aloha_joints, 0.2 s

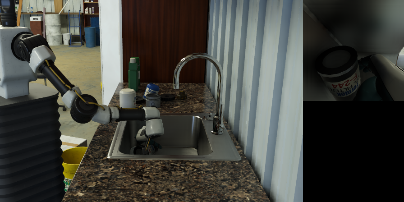R joints 13 44 63 99 -78 -151, 449 -425 799, 69 19 -70, -27 96 -1, 96, tips 15 -12 123, 21 106 124, 4 106 125, -13 107 122, -28 105 102. Torso joints 397. Camera -609 -1542 1485, 66 69 -29, 72 -69 0
[0.231, 0.764, 1.096, 1.727, -1.362, -2.629, 1.00, 0.015, -0.012, 0.123, 0.021, 0.106, 0.124, 0.004, 0.106, 0.125, -0.013, 0.107, 0.122, -0.028, 0.105, 0.102, 0.397]

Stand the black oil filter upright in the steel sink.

[0.268, 0.727, 1.008, 1.691, -1.372, -2.688, 1.00, 0.015, -0.012, 0.123, 0.021, 0.106, 0.124, 0.004, 0.106, 0.125, -0.013, 0.107, 0.122, -0.028, 0.105, 0.102, 0.397]
